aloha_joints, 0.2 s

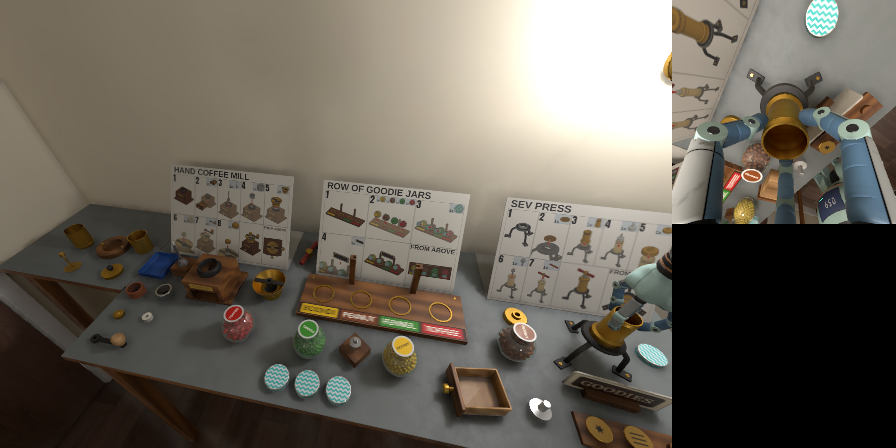R joints 32 40 70 4 64 144, 510 -321 157, -1 0 -100, -100 -4 1, 44, tips 0 -29 146, 29 11 146, -24 17 146. Torso joints 286. Base. Camera 56 226 707, 76 15 -64, 19 -98 0
[0.558, 0.694, 1.223, 0.071, 1.125, 2.512, 0.31, 0.000, -0.029, 0.146, 0.029, 0.011, 0.146, -0.024, 0.017, 0.146, 0.286, 0.000, 0.000, 0.000]

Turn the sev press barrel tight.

[0.559, 0.693, 1.226, 0.070, 1.123, 2.521, 0.34, 0.000, -0.032, 0.146, 0.032, 0.013, 0.146, -0.027, 0.018, 0.146, 0.286, 0.000, 0.000, 0.000]
